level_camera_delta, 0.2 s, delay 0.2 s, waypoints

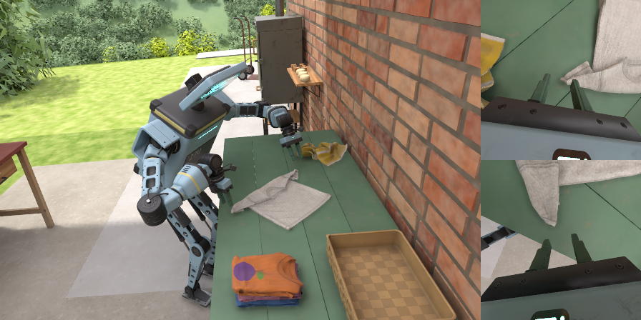R -136 858 1306, 21 98 -2, 69 -16 -71, 40. L 227 855 1684, 26 87 -43, -82 -4 -58, 40. Base. Camera 1717, -4 45 89, 100 9 0

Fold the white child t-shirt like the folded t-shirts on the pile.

R500470490500500500500 L505470500503482510500 B500500500
